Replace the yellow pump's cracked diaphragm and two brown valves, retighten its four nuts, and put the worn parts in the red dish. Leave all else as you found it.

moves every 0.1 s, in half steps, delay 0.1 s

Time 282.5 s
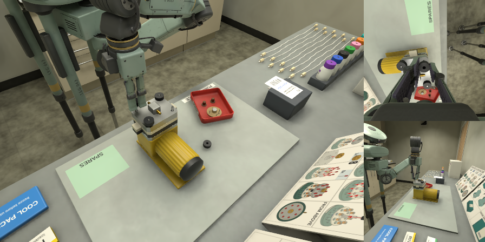C547 R470595354500600500447500585023e510566429

R500510500
R500510500
R500510500
R500508500
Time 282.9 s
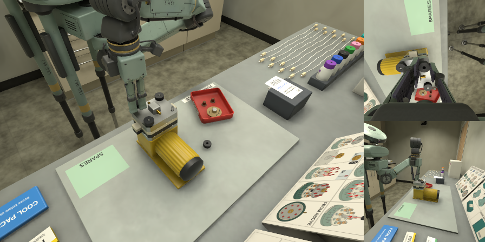C547 R471597354500600500447500585023e511567429

R500508500
R500510500
R500510500
R500508500
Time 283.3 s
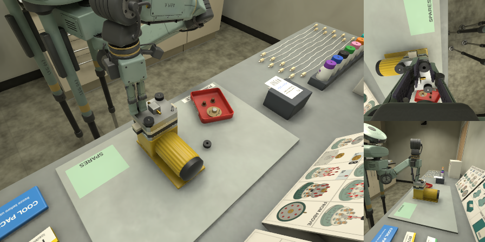C547 R471599354500600500447500585023e511567429

hold
hold
R500502500500550500500
R500502500500600500500e524554464
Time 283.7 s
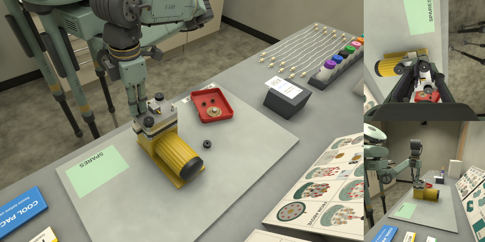C547 R471599354500600500449500586023e512569428

R500502500500626500500e523556462
R500502500500626500500e514538473
R500502500500628500500e506518489
R500502500500628500500e502504501
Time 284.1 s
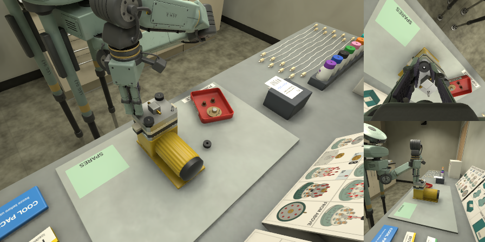C547 R471599354500600500532500595023e515577423

R500502500500626500500e500496506
R500502500500626500500e500494506
R500502500500628500500e501504498
R500500500500628500500e501506496
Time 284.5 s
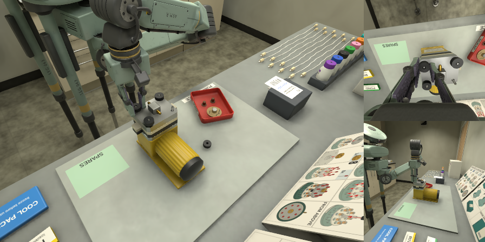C547 R471599354500600500594500534023e515576423

R500500500502624501500e501502498
R500500500500626500500e499494504
R500500500500628500500e498494506
R500500500500630500500e501502498
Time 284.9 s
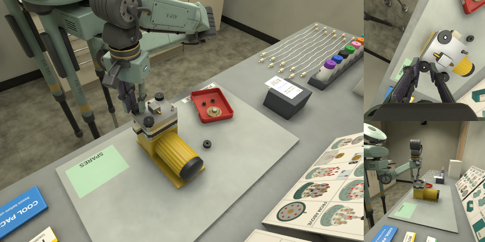C547 R471599354500600499586499449023e515576423

R500500500500628500500e500504494
R500500500500608500510e497494501
R500500500500526500506
R500500500500438500500e480448537
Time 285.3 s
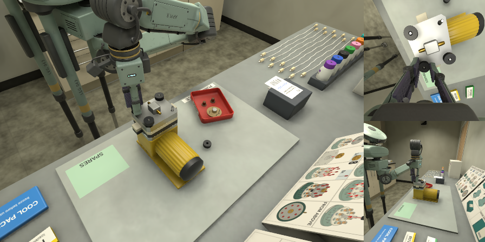C547 R471599354500600499523500403028e514575424

R502500501500384500500
R502500501500372500500e481460529
R500500500500372500500e495490509
R500500500500374500500e503504497
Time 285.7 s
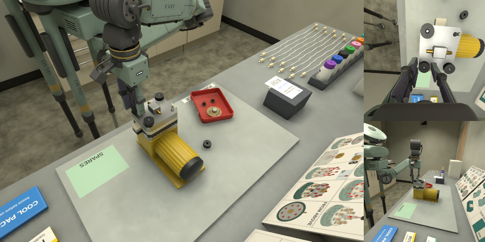C547 R471599354500600500584500446030e511567430

R500500500500372500500e503504499
R499500502500370500500e503504499
R499500502500372500500e502502501
R500498500500374500500e501500503
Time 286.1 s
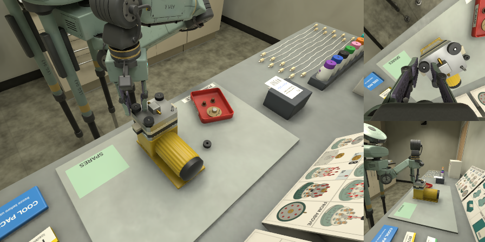C547 R471599354500600500595500532029e511567430

R500500500500372500500e499498502
R500500500500372500500e499500502
R499500502500374500500e500500500
R497500501500372500500e501502498
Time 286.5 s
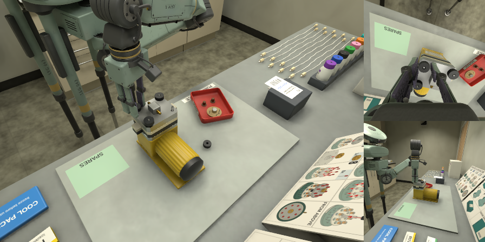C547 R471599354500600500534500594029e511567430

R498500499500374500500e497496501
R500500500500390500489e497494503
R500500500500472500500
R500500500500566500500e520544469
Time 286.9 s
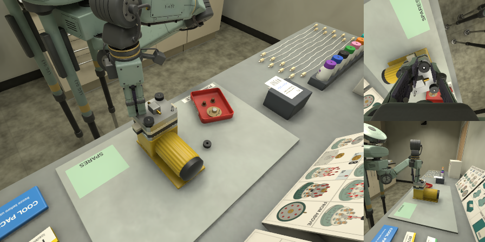C547 R471599354500600500456500590027e511567430

R500500500500616500500
R502500501500626500500e520550465
R502500501500630500491e510524480
R502500501500630500500e502506494
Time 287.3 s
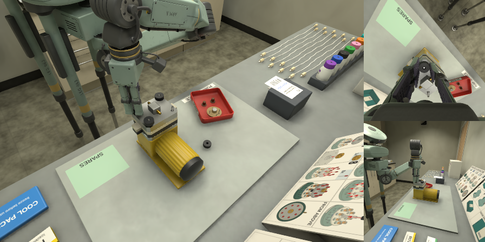C547 R471599354500600499531500595023e515576423

R502500501500628500500e501504496
R501500498500626500500e500502496
R501500498500626500500e498498499
R501500498500628500500e497494503
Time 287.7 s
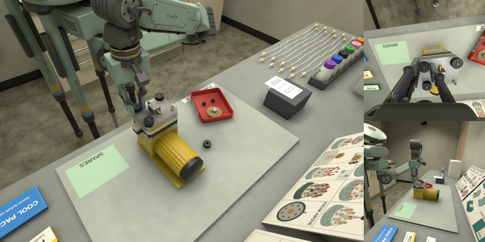C547 R471599354500600500594500534023e515577423

R501500498500626500500e499494504
R501500498500628500500e501504496
R500500500500628500500e501504496
R500500500500628500500e500500500
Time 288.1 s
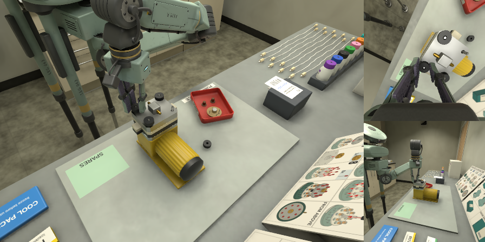C547 R471599354500600500586500448023e515577423

R500500500500626500500e499494504
R500500500500612500510e500502496
R500500500500528500507
R500500500500438500500
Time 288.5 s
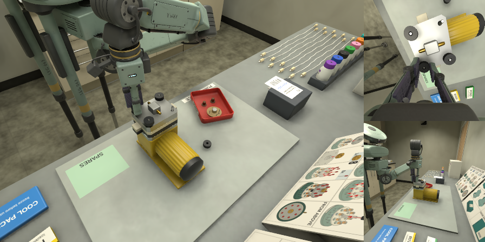C547 R471599354500600500523500403025e515576423

R500500500500386500500
R500500500500372500500e479454533
R500500500500372500500e489474519
R500500500500372500500e495490509
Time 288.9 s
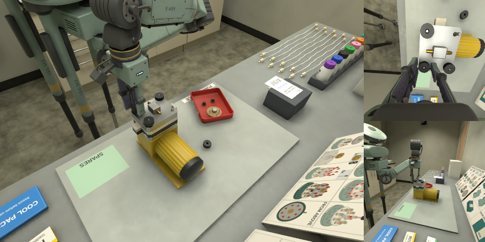C547 R471599354500600500584500446030e511567429

R501498503500372500500e498496506
R499500502500372500500e499500502
R500500500500372500500e502500501
R500500500500374500500e503502499
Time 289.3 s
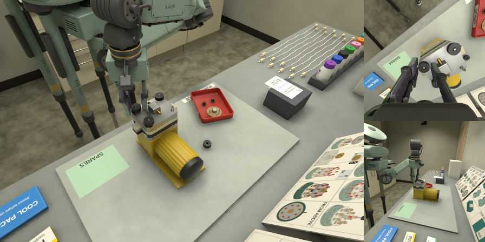C547 R471599354500600500595500532030e511566430

R500500500500372500500e503506497
R499500502500370500500e501504498
R498500499501372498500e499500497
R498500499501374498500e498498499
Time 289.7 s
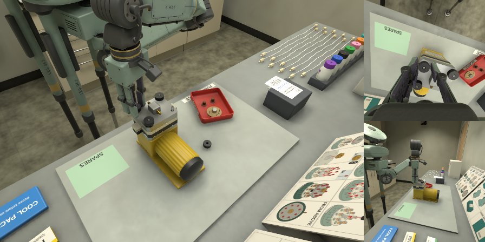C547 R471599354500600500534500594030e511567430

R498500499500374500500e497494503
R500500500500382500500
R500500500500424500500e485472518
R499500502500468500500
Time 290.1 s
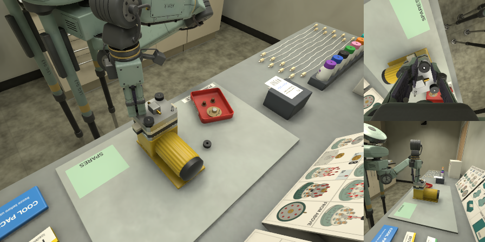C547 R471599354500600500452500588030e508563432

R500500500
hold
R500498500500510500488
R500500500500550500500
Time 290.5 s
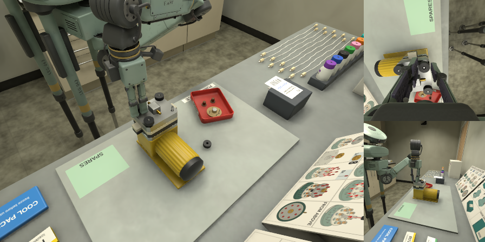C547 R470599354500600500447500585030e509563432

R502500501500596500500
R502502501500622500500e532568454
R501502503500626500500
R502502501500626500500e516542470
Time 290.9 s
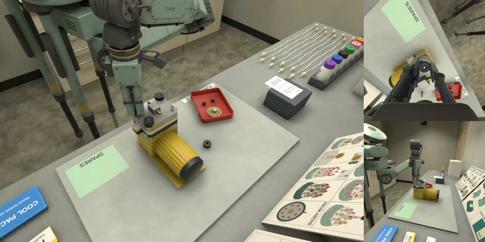C547 R471599354500600499510500599024e514575425

R502502501500628500500e504512489
R502502501500628500492e501504496
R502502501500628500500e500502496
R502502501500626500500e499500497
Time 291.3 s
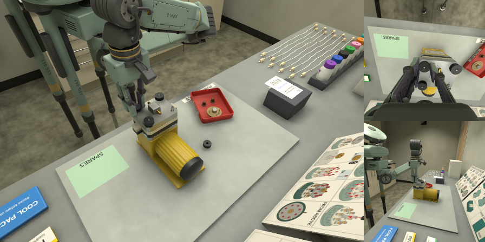C547 R471599354500600500584500554024e515577423

R502502501500626500500e499498502
R503502499501626498500e497494501
R503502499501626498500e498498499
R501502498500626500500e500498500
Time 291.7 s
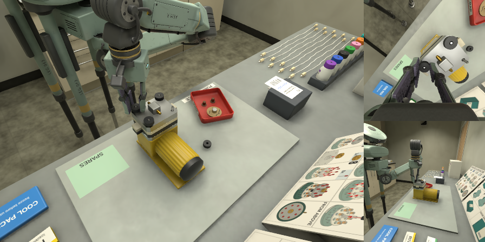C547 R471599354500600500595500468023e515577423

R501502498500626500500e500498500
R501502498500628500500e499498502
R501502498500610500510e497492507
R501502498500528500506
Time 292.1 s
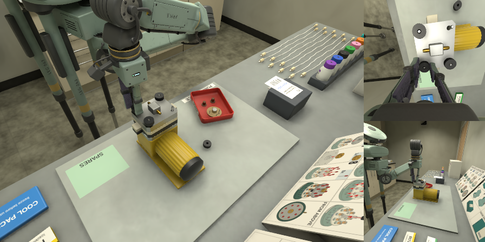C547 R471599354500600500535500406023e515576423

R500500500500436500500
R501500503500384500500e477448538
R501498503498374499500e484466526
R500500500500374500500e494488511
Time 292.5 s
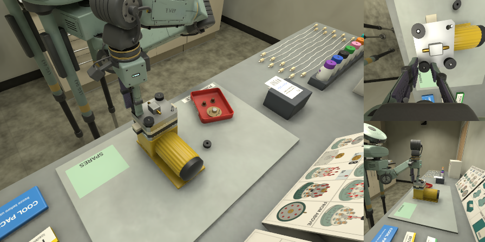C547 R471599354500600500570500429030e511568429

R500500500500372500500e499498502
R500500500500372500500e501502498
R500500500500374500500e499498502
R500500500500372500500e499496504
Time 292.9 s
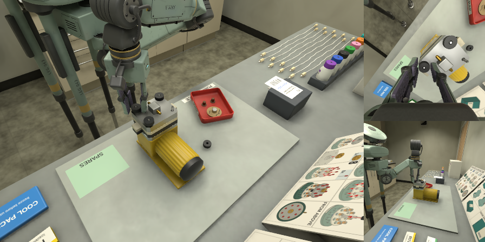C547 R471599354500600500600500510030e511567430

R502500501500372500500e499496504
R499500502500374500500e499498502
R499500502500374500500e498498499
R498500499500372500500e499500497
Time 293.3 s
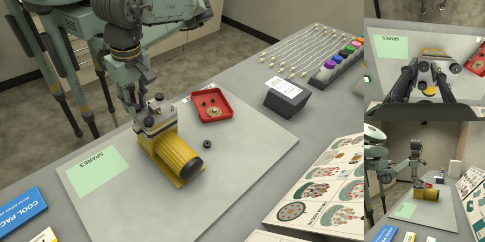C547 R471599354500600500554500584030e511567430

R498500499500374500500e501502496
R498500499500376500500e497496501
R500500500500390500489e494492504
R500500500500470500500
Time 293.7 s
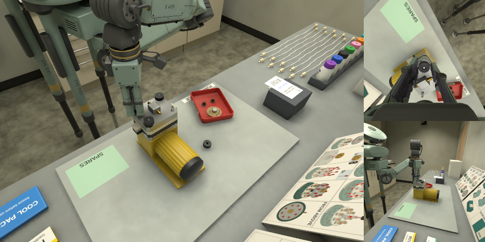C547 R470599354500600500469500595030e510566431

R502500501500564500500e523544468
R500500500500614500500
R500500500500626500500e520550463
R500500500502628501491e509526482
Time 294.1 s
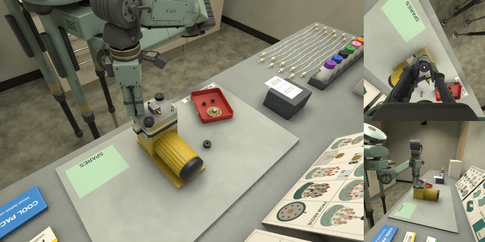C547 R471599354500600499509501600023e515575424

R500500500502630501500e504514489
R499500502500628500500e501506496
R499500502500628500500e500500500
R502500501500628500500e499496504
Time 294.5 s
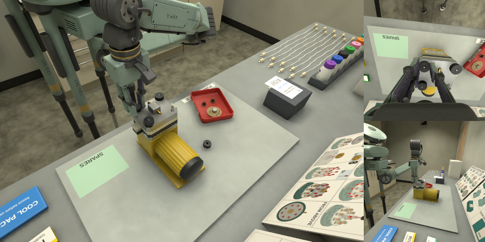C547 R471599354500600500584500554023e515577423

R502500501500628500500e498494506
R502500501500626500500e501502498
R502500501500628500500e501504496
R502500501500624500500e500500500
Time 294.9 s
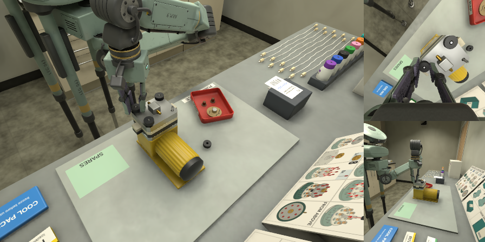C547 R471599354500600500595500467023e515577423

R502500501500624500500e497494503
R502500501500626500500e500500500
R502500501500612500510e501502498
R502500501500526500507
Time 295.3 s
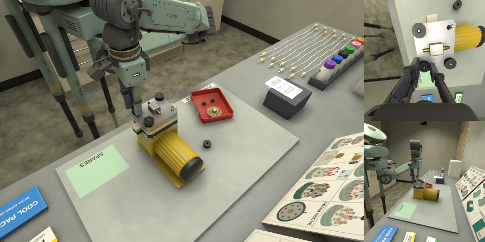C547 R470599354500600500535500406023e515577423

R502500501500434500500
R500500500500384500500
R500500500500374500500e480454531
R502500501500372500500e491482512
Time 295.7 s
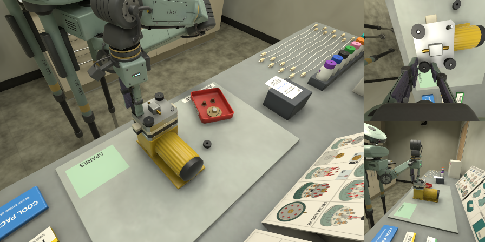C547 R471599354500600500570500429030e511568429

R502500501500372500500e499500502
R500500500500372500500e500502500
R500500500500374500500e500500500
R499500502500374500500e497494503
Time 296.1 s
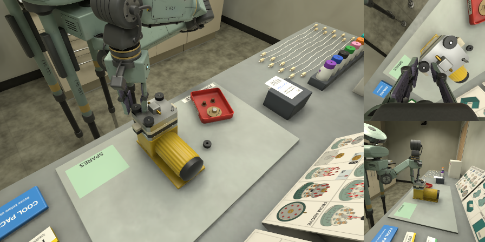C547 R471599354500600500599500510030e511568429

R500500500500372500500e496494505
R500500500500374500500e497496501
R500500500500374500500e501500498
R499500502500374500500e501500498
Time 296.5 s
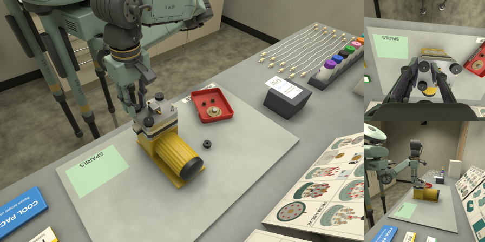C547 R471599354500600500554500584030e511567430

R497500501500374500500e498498499
R498500499500374500500e495492502
R498500499500380500500e484474515
R500500500500422500500
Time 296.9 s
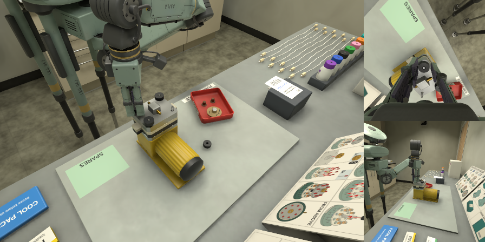C547 R471600354500600500468500595030e510564431

hold
hold
hold
R500498500500550500488
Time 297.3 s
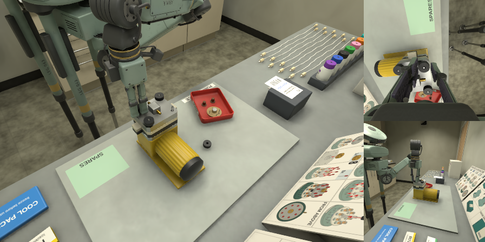C547 R471600354500600500447500585030e508563433

R500498500500600500500e531554463
R501500498500626500500
R500502500500626500500
R500502500500626500500e515540471
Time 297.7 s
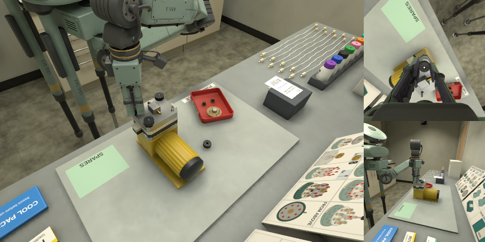C547 R471599354500600500511500599024e514574425

R500502500502626501500e506520485
R500502500500628500491e501506496
R502502501500628500500e500502500
R502502501500626500500e500498500
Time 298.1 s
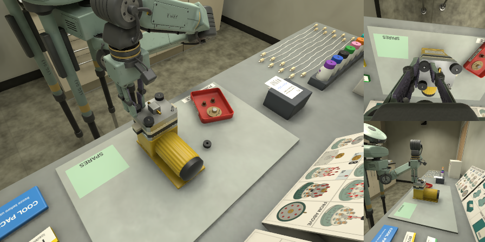C547 R471599354500600499584500554023e515577423

R502502501500628500500e500500500
R502502501500626500500e500500500
R502502501500626500500e498498499
R502502501500628500500e499496502
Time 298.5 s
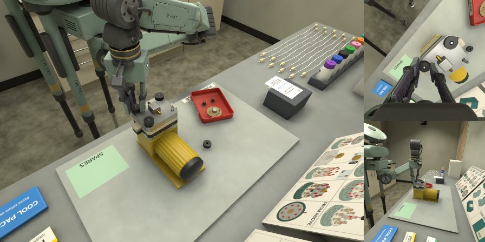C547 R471599354500600500595500469023e515577423

R502502501500628500500e499498502
R503502499500626500500e501502498
R501502498500610500510e497494503
R503502499500526500506e489468524
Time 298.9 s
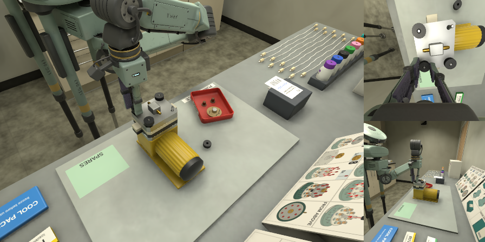C547 R470599354500600500536500407023e515576423

R503502499500438500500
R502500501501384498500e477448538
R499500502501372498500e485470522
R500500500498372499500e495490509
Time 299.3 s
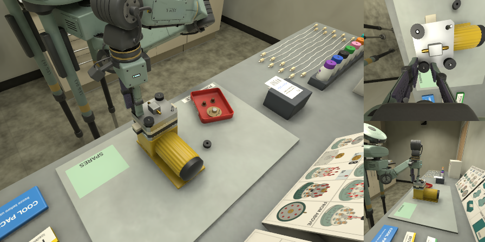C547 R471600354500600501571500429029e511567429

R500500500498374499500e500498504
R499498502500372500500e502502501
R499498502500374500500e503504499
R500500500500372500500e503504499
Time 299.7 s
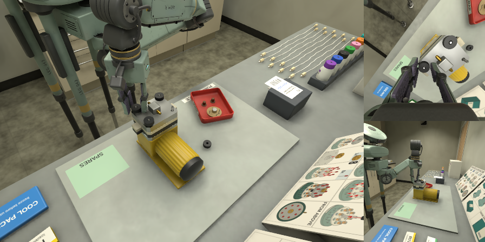C547 R471599354500600500599500510029e511567430

R500502500500372500500e501502498
R500500500500372500500e501502498
R500500500500374500500e496494505
R500500500500372500500e496492505
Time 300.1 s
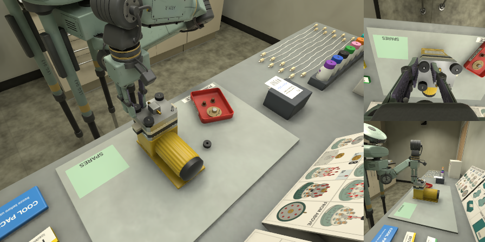C547 R471600354500600500554500584029e511567430

R500500500500374500500e497496501
R498500499500372500500e501500498
R498500499500380500500e493488506
R497500501500424500500
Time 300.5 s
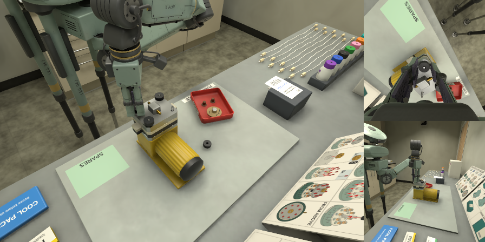C547 R471600354500600500469500595029e510566431

R499500502500468500500
hold
hold
R500500500500548500486
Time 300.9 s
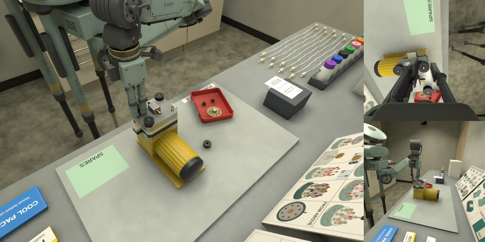C547 R471600354500600500447500585029e510564432

R500500500500594500500e527552463
R503500499500618500500
R500500500502618501500
R500500500500618500500e512534474
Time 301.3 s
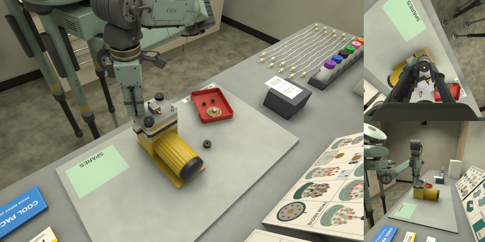C547 R471599354500600500506500600024e515575424

R500500500500618500500e503510493
R500500500500620500500e499498502
R500500500500618500490e501502498
R500500500500620500500e501504496
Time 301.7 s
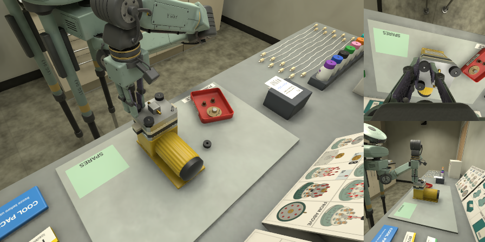C547 R471600354500600500578500562023e515576423

R502500501500618500500e500500500
R502500501500620500500e499498502
R502500501500620500500e497492507
R502500501500618500500e499496504
